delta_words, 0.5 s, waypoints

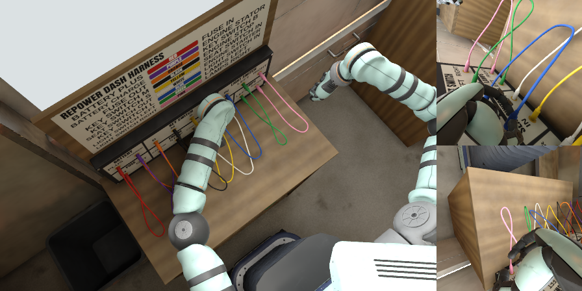R 288 910 484, -9 76 64, -54 50 -67, 10, tips 14 23 90, 15 56 92, 6 36 62. L -14 959 407, -48 87 13, -73 -30 -62, 1, tips 15 -29 90, 19 -46 92, 6 -38 53. Base. Camera 1075, 0 95 31, 100 0 0

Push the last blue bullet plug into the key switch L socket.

R right 0 open 1t501500500i500500500m500500500 L up 1 near 1 close 1t502493497i499508495m500499499 B500500500
